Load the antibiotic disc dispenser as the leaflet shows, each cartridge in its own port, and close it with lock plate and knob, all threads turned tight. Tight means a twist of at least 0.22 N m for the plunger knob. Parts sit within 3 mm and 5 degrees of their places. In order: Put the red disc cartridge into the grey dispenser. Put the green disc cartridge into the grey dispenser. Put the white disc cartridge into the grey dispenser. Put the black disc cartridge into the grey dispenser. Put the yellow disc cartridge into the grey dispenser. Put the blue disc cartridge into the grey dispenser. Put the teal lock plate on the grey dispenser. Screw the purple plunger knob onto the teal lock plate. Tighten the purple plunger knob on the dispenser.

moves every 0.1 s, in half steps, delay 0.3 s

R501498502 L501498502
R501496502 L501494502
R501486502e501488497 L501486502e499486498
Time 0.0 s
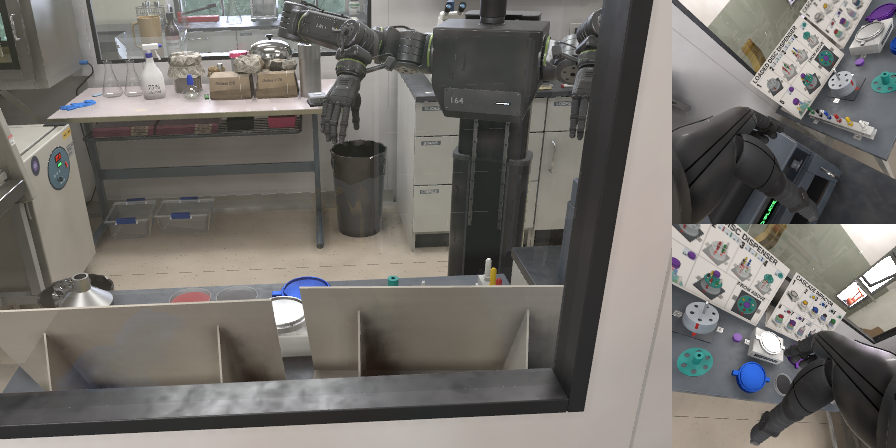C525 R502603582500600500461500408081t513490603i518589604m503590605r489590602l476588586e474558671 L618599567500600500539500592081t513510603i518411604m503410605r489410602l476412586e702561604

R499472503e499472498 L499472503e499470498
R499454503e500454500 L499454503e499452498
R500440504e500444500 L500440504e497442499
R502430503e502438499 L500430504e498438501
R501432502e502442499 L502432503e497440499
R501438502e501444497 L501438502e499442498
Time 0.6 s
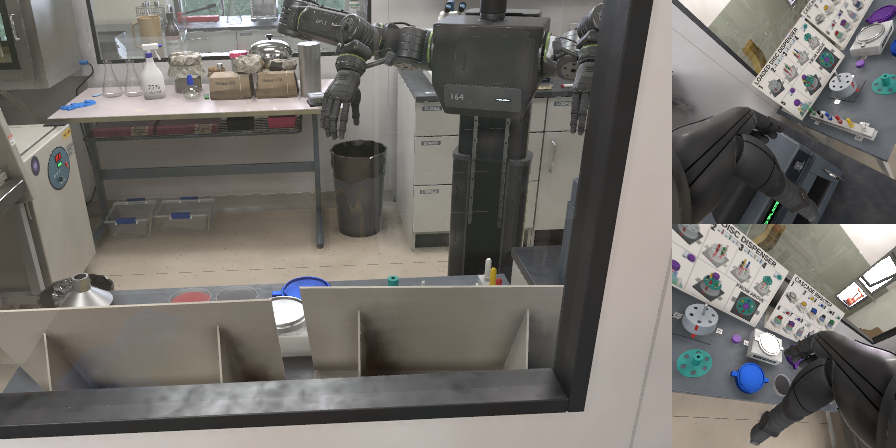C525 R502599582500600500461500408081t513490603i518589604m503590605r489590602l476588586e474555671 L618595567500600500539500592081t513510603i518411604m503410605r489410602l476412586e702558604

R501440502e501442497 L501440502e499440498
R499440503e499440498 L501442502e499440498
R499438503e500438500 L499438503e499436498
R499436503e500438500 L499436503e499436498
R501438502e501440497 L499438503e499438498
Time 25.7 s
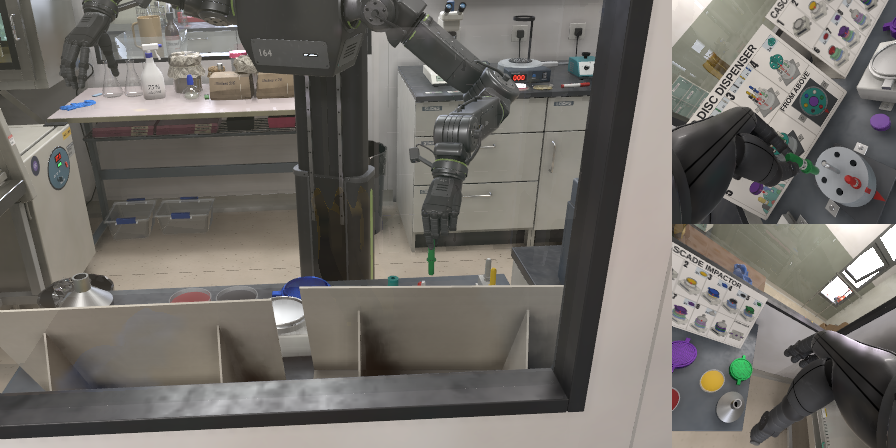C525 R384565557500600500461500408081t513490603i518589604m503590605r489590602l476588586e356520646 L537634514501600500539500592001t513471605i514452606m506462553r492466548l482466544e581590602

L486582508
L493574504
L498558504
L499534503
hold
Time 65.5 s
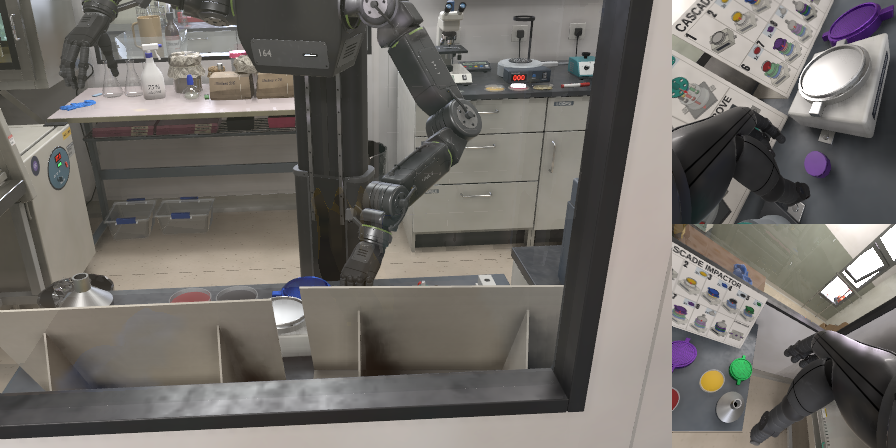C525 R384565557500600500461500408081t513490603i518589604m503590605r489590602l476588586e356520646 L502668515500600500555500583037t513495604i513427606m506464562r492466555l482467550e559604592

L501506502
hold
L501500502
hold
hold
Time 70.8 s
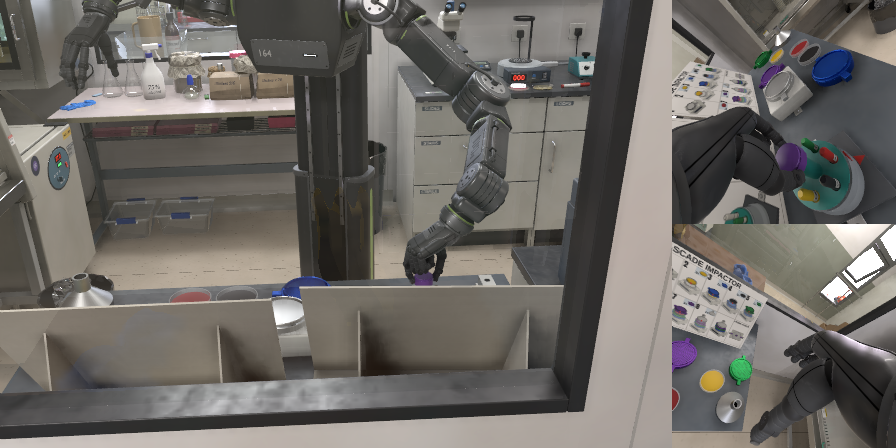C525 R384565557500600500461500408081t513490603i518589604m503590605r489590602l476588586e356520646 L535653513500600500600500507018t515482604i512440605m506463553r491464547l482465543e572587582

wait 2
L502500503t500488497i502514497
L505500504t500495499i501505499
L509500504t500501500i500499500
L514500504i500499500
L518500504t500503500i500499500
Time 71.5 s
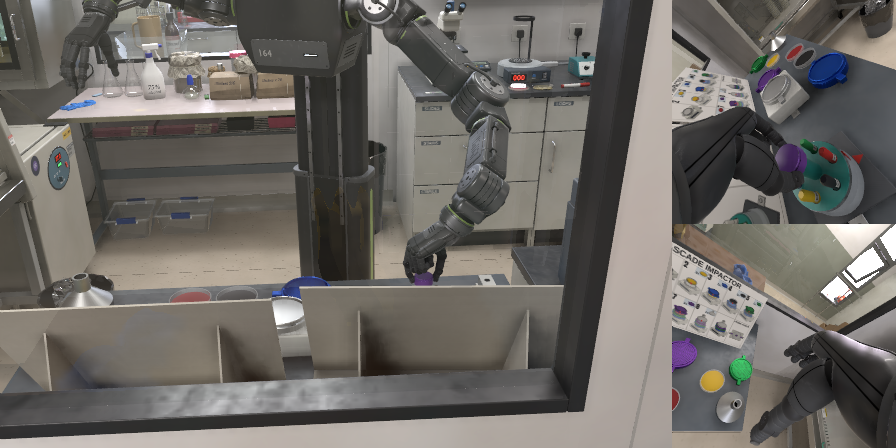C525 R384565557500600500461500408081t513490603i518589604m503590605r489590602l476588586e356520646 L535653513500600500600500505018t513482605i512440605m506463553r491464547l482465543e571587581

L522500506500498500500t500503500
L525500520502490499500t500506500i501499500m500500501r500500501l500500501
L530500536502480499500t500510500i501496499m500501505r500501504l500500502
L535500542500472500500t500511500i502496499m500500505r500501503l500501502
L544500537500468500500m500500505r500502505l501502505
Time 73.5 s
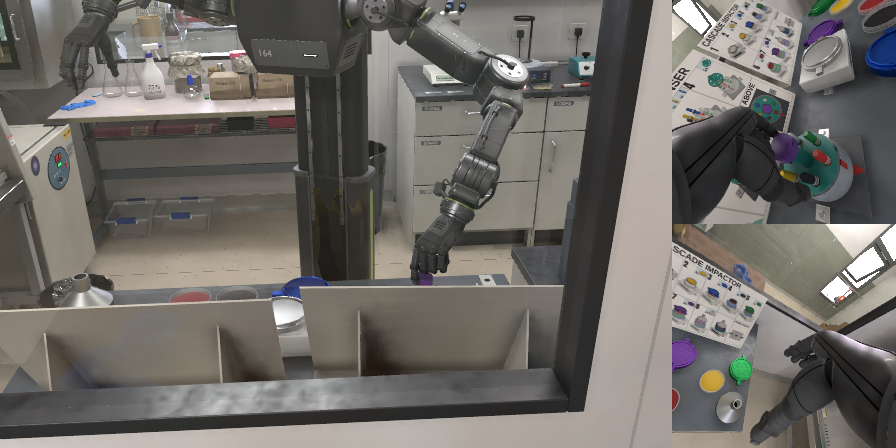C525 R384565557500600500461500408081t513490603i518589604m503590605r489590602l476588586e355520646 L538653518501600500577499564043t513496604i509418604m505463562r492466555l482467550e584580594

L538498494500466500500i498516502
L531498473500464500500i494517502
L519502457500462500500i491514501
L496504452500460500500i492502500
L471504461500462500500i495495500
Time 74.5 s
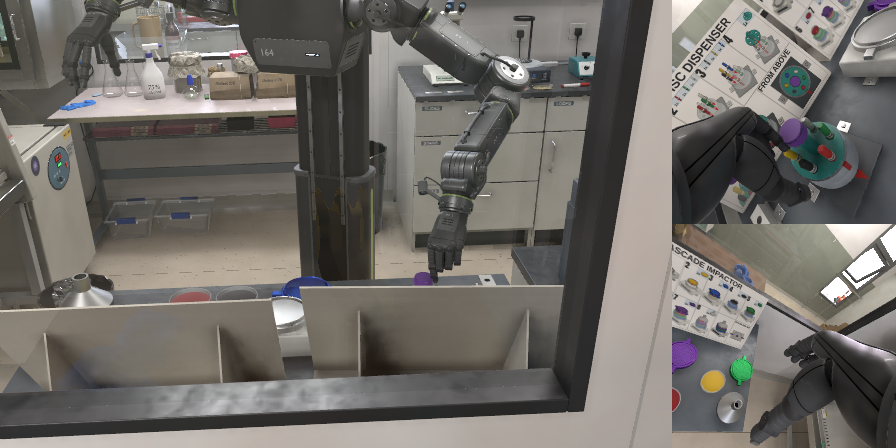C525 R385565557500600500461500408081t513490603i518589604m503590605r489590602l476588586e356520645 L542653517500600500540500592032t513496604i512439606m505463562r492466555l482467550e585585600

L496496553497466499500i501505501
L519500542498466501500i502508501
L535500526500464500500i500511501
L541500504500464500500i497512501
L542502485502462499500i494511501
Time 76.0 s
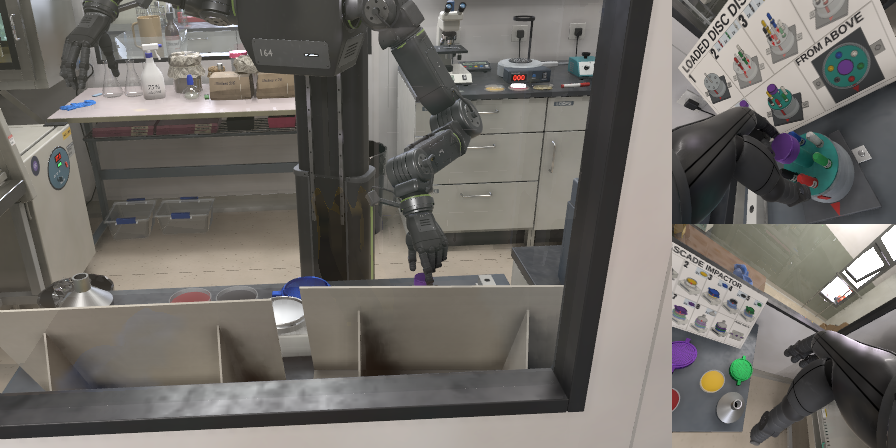C525 R384565557500600501461501408081t513490603i518589604m503590605r489590602l476588586e356520646 L532654517500600500471500596042t513496604i510420604m505463562r492466555l482467550e562608607

L517498534500464500500i498515502e428536543
L536500523500462500500i496516502e405540543
L547502506502460499500i492514501e388538525
L549504489502462499500i492503499e393526498
L532506480502472499500i495495499e420516485
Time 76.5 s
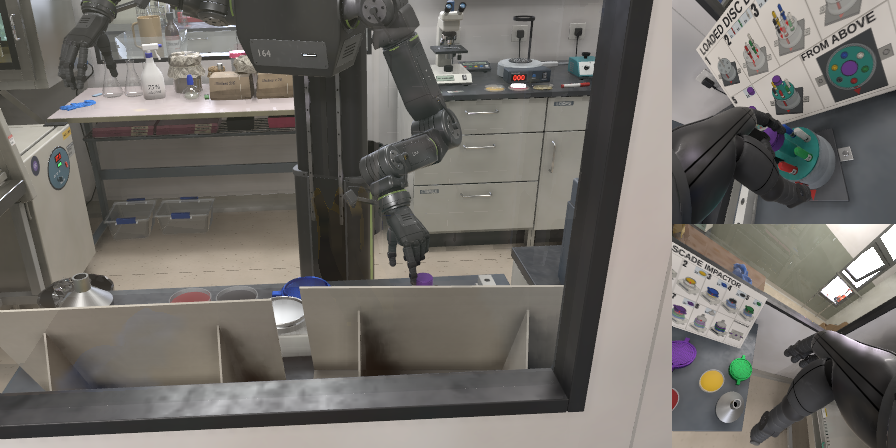C525 R383565557500600500461501408081t513490603i518589604m503590605r489590602l476588586e355520646 L526653522500600499452500588043t513496604i521418605m505463562r492466555l482467550e553614611

Li495490499
Li497488500
Li498488500
Li499491500
L500498500i500493499
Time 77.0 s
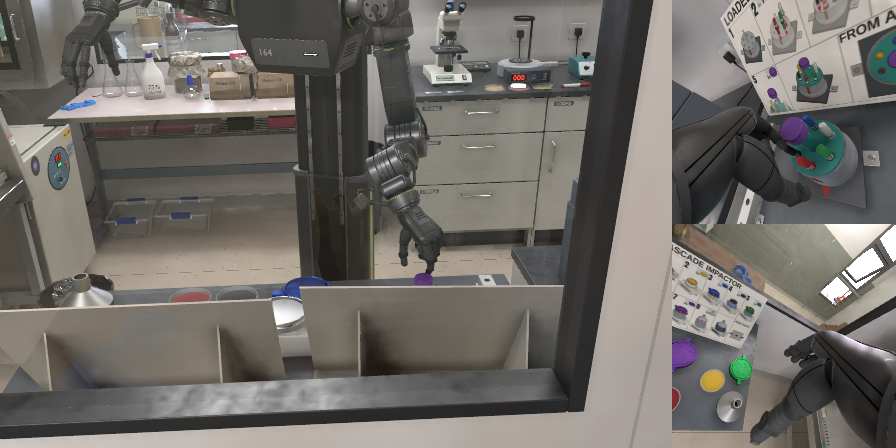C525 R384565558500600500461500408081t513490603i518589604m503590605r489590602l476588586e356520646 L534653522500600500434500575034t513496604i511436605m505463562r492466555l482467550e536619614

hold
L500500488
L501500477i502500500
L494500469i502501501
L487500468i502502501
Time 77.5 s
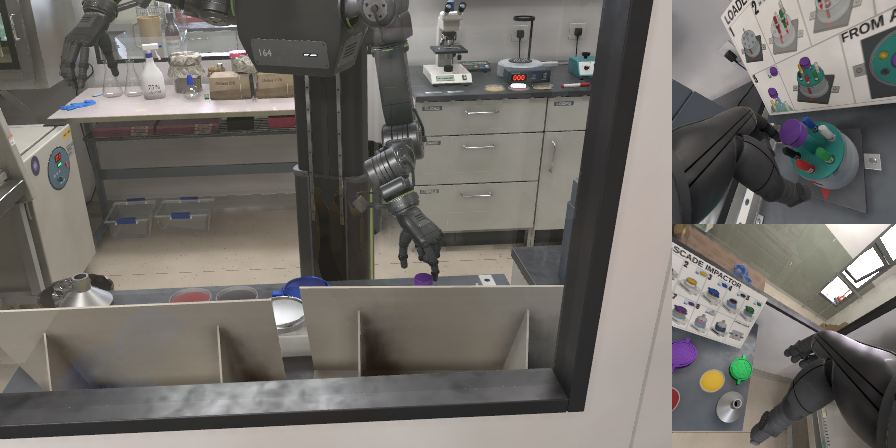C525 R384565558500600500461500408081t513490603i518589604m503590605r489590602l476588586e356520646 L533654522500600500433500574041t513496604i510422604m505463562r492466555l482467550e535619613

L475500475i502504501
L467498482
L470498483i502505501
L478498478i502506501
L499498482i501506501
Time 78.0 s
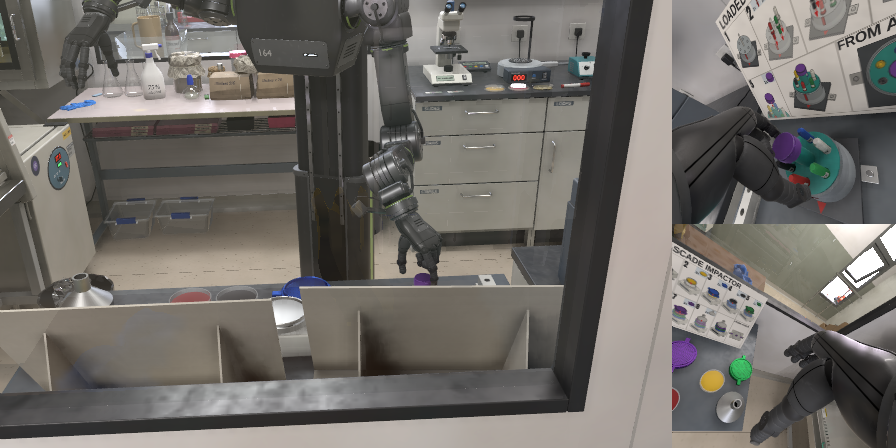C525 R384565557500600500461500408081t513490603i518589604m503590605r489590602l476588586e356520646 L532654516500600500433500575042t513496604i512421605m505463562r492466555l482467550e533618608

L521498488i500502500
L537500500i499499500
L545500507
L537500509
hold
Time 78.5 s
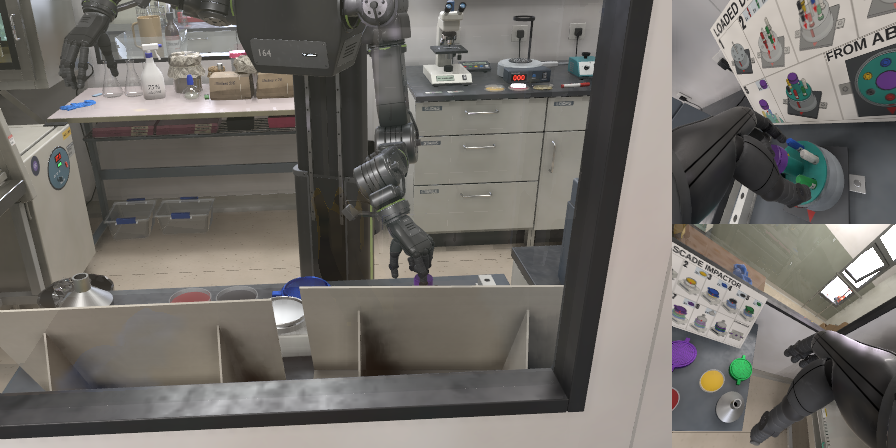C525 R383565558500600500461500408081t513490603i518589604m503590605r489590602l476588586e356520646 L529654512500600500433500575038t513496604i514427606m505463562r492466555l482467550e531618604

hold
hold
hold
hold
hold
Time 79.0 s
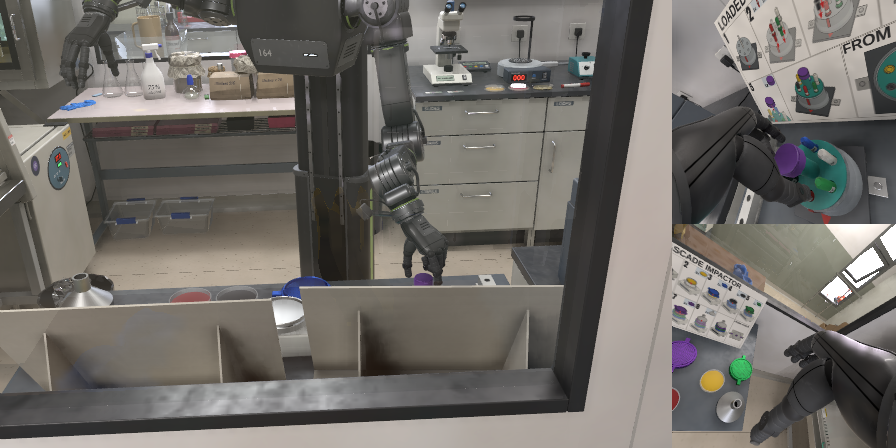C525 R384565558500600500461500408081t513490603i518589604m503590605r489590602l476588586e356520646 L535654513500600500433500575039t513496604i513426606m505463562r492466555l482467550e534618605

hold
Lt500496500i500502500
Lt500495500i500503500
hold
Lt500496500i500503500
Lt500496500i500503500
Lt500496500i500503500
Lt500496500i500503500
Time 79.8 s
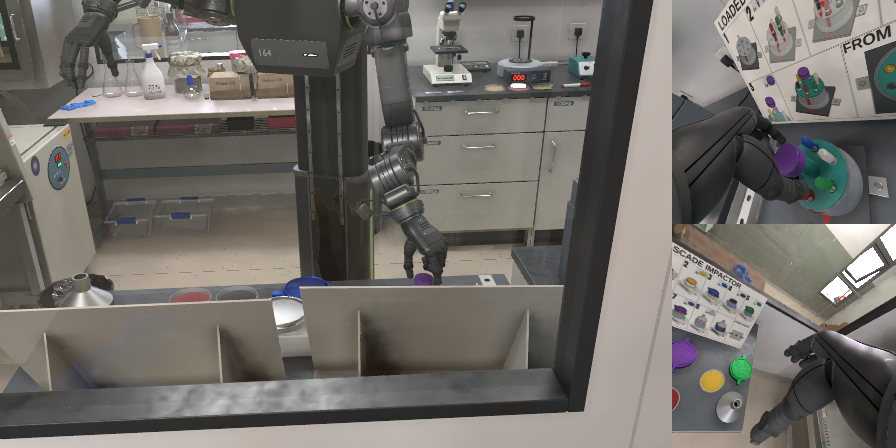C525 R384565557500600500461500408081t513490603i518589604m503590605r489590602l476588586e356520646 L535654513500600500433500575032t513491604i513429606m505463562r492466555l482467550e534618605

Lt500496500i500504500
Lt500496500i500505500
Lt500496500i500505500
Lt500496500i500506500
Lt500496500i500506500
Lt500499500i500502499
Lt500491498i501512497m500500499l500500499
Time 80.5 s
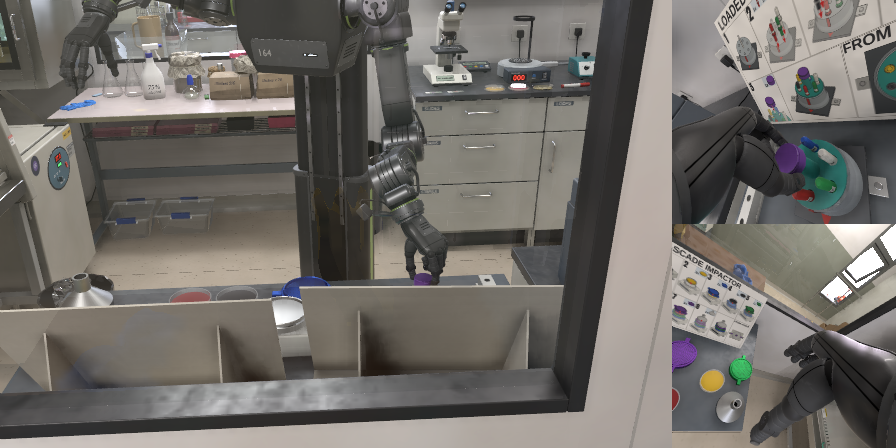C525 R384565557500600500461500408081t513490603i518589604m503590605r489590602l476588586e356520646 L535654513500600500433500575021t513483605i513437606m505463562r492466555l482467550e534618605

Lt502478494i503523493m500500497r500500498l500500498
Lt503468488i505532487
Lm500500497r500500497l501500498
Lt503469488i505532487m500500497l501500498
L502498503500512500500r500500498
L502498503500540500500m500500497r500500498l500500498
L502498503500568500500
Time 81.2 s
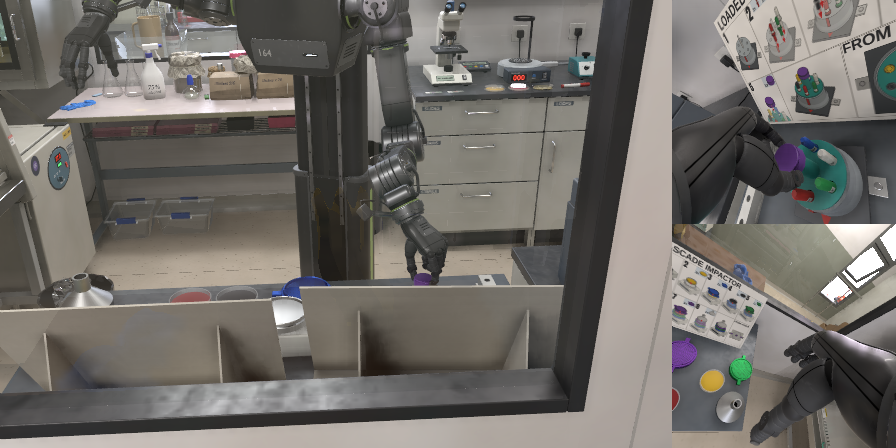C525 R384565557500600500461500408081t513490603i518589604m503590605r489590602l476588586e356520646 L535654513500600500434500575017t513481604i512440605m505463558r492466553l482467548e534618605

L501498502500590500500m500500498r500500498l500500498e600478519
L501498502498600501500t501470488m500500498r500500498
L501498502498604501500
L501498502499604503500m500499498r500499499l500499499
L501498502501604502500
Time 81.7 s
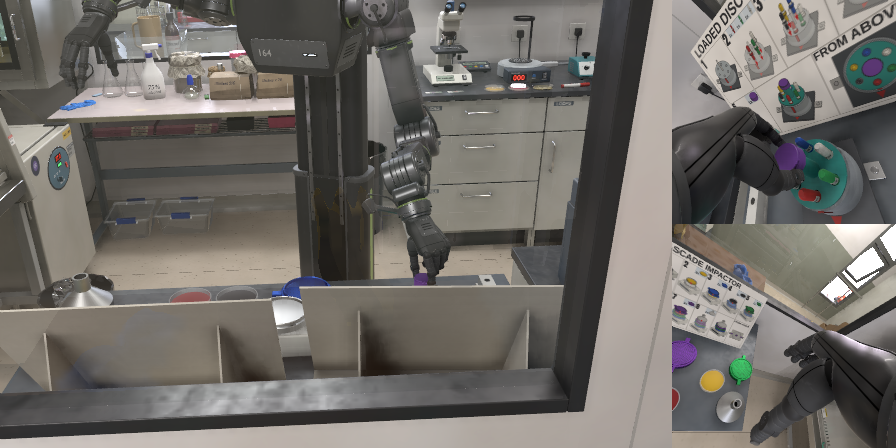C525 R384565558500600500461500408081t513490603i518589604m503590605r489590602l476588586e356520646 L535654513501600501463500593016t514480604i512440605m505463555r492467550l482467545e542617608

L501498502501604502500
L501498502499604503500r500499499l500499499
L503496501499598503500
L503496501499582503500
L503496501499568503500
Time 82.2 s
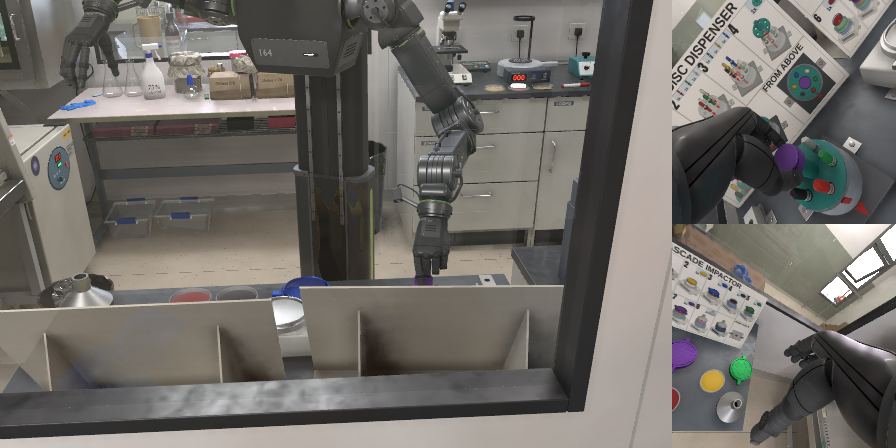C525 R384565557500600500461500408081t513490603i518589604m503590605r489590602l476588586e356520646 L534654513501600500532499595017t513481604i512440605m505462552r492466548l482466544e564606606

L501496502499558503500t502469488r499499499
L501496502500554500500
L501496502500552500500
L501496502500552500500
L501496502500552500500
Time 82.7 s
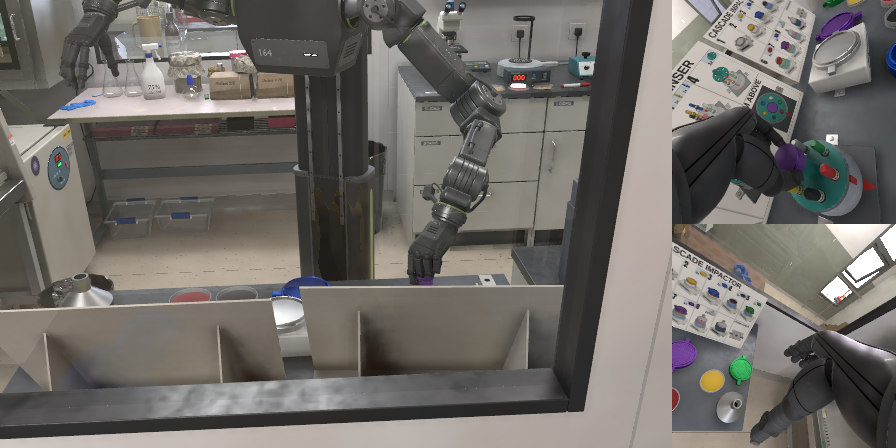C525 R384565557500600500461500408081t513490603i518589604m503590605r489590602l476588586e356520646 L535654513500600500575500566017t513481604i512440605m505462552r492465547l482465543e574596598

L501496502500552500500
L501496502500552500500
L501496502500552500500
L501496502500552500500e479486455
L501496502500552500500e481480451
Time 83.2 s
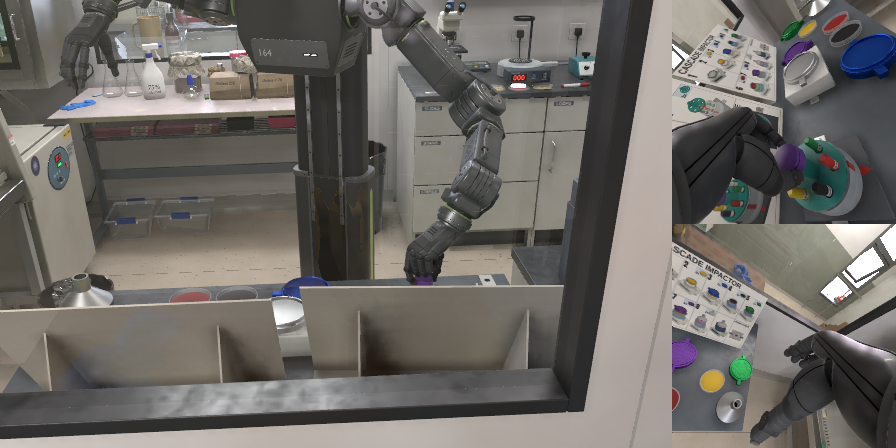C525 R384565557500600500461500408081t513490603i518589604m503590605r489590602l476588586e356520646 L535654513500600500593500536017t513481604i512440605m505462552r491464547l482465543e572594591

L501496502500552500500t500469488r500499500e482474448
L501496502500552500500
L501496502500550500500e475474448
L501498502500550500500e472472447
L499498503500552500500e473464444
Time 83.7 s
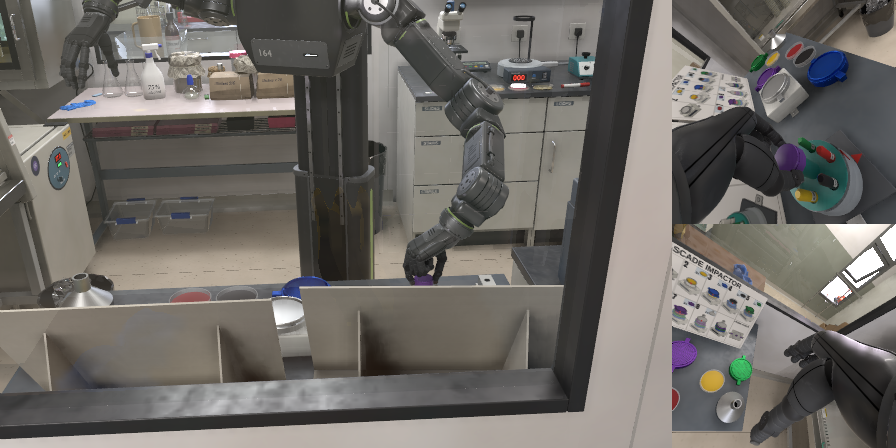C525 R384565557500600500461500408081t513490603i518589604m503590605r489590602l476588586e356520646 L535654513500600500600500502017t513481604i512440605m505462552r491464547l482465543e568591582

L499498503500552500500e473456440
L499498503500552500500e471446436
L499498503500552500500e465442435
L499498503500552500500e456442435
L501496502499544498500e456448442
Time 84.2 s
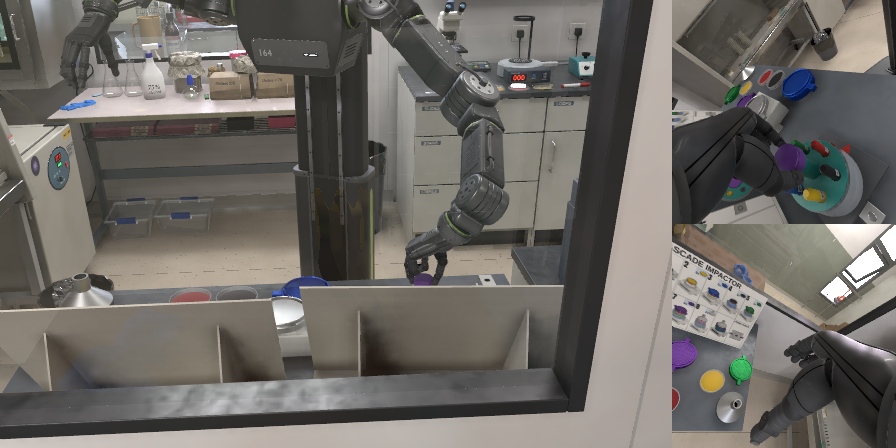C525 R384565557500600500461500408081t513490603i518589604m503590605r489590602l476588586e356520646 L535654513500600500595500468017t513481604i512440605m505462552r491464547l482465543e564585573

L503496501499530498500
Lt497468488
hold
hold
hold
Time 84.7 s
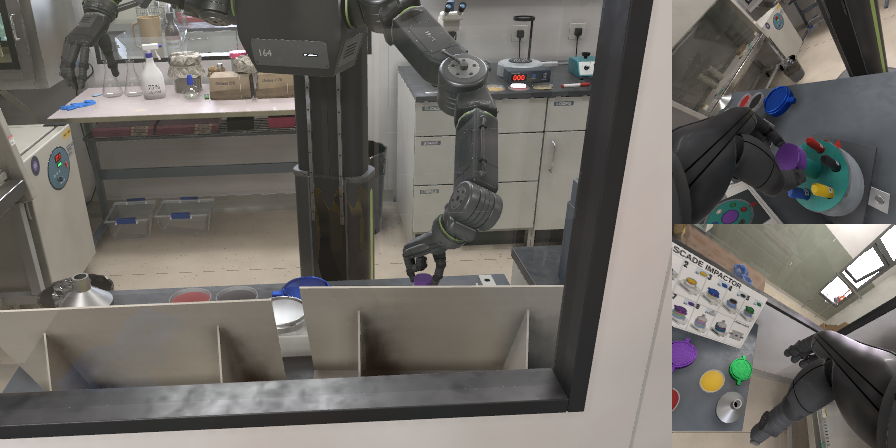C525 R384565557500600500461500408081t513490603i518589604m503590605r489590602l476588586e356520646 L534654513500600500581500442017t516481604i512440605m505462552r491464547l482465543e557575562

hold
L502498503502498499500t497481495i504521494
L502498503502496499500t499497499i501504499
L502498503500494500500t500501500i500499500
L500498504500492500500t500502500i500499500
Lt499502500i500499500
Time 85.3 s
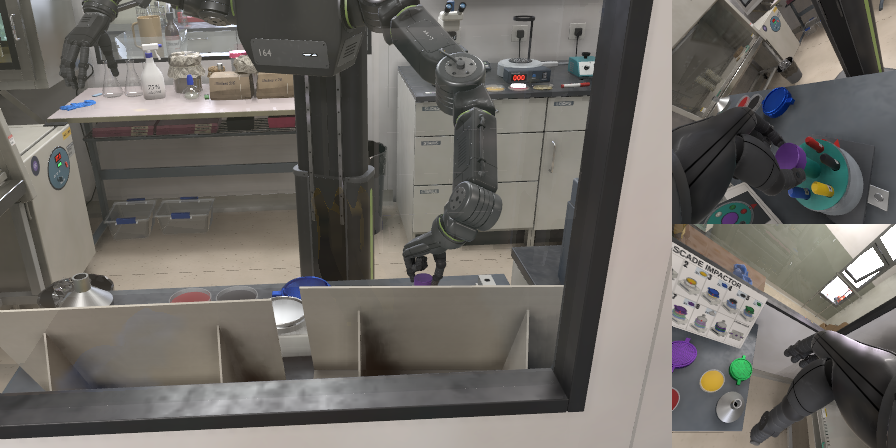C525 R384565557500600500461500408081t513490603i518589604m503590605r489590602l476588586e356520646 L535654513500600500581500441017t516481604i512440605m505462552r491464547l482465543e556574561

L500498504500494500500t500503500i500499500
L500498504500488500500t499507500i501494500m500501503r500501502l500501502
L499498503500478500500t498508500i501493500m500500505r500502503l500502503
L499498503500466500500t498505500i501496500m500500505r500502505l501502505
L499498503500456500500t498502500m500500505r500500504l500500503
